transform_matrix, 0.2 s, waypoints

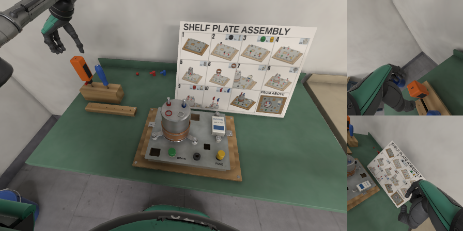R 428 -331 411, 0 0 -100, 94 34 0, 10, tips 18 29 107, 17 65 108, 6 44 74, -10 40 66, -22 39 59. L 612 499 267, 0 -1 -100, -3 -100 1, 70, tips 15 -4 124, 21 -89 125, 4 -90 125, -12 -90 122, -27 -88 109. Base. Head 8 48. Camera 105 11 558, 61 9 -78, 14 -99 -1
right matrix: -0.344 0.939 0.002 0.428 0.939 0.344 0.003 -0.331 0.003 0.003 -1.000 0.411; gripper: 0.010; thumb: 0.018 0.029 0.107; index: 0.017 0.065 0.108; middle: 0.006 0.044 0.074; ring: -0.010 0.040 0.066; little: -0.022 0.039 0.059
left matrix: 0.999 -0.033 -0.003 0.612 -0.033 -0.999 -0.012 0.499 -0.003 0.012 -1.000 0.267; gripper: 0.070; thumb: 0.015 -0.004 0.124; index: 0.021 -0.089 0.125; middle: 0.004 -0.090 0.125; ring: -0.012 -0.090 0.122; little: -0.027 -0.088 0.109
base: 0.000 0.000 0.000
head: 0.142 0.839

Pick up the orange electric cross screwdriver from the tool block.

right matrix: -0.344 0.939 0.001 0.428 0.939 0.344 0.004 -0.331 0.003 0.002 -1.000 0.411; gripper: 0.011; little: -0.021 0.040 0.059
left matrix: 1.000 -0.024 -0.001 0.613 -0.024 -1.000 -0.003 0.504 -0.001 0.003 -1.000 0.256; index: 0.021 -0.090 0.125; ring: -0.012 -0.091 0.122; little: -0.028 -0.092 0.108
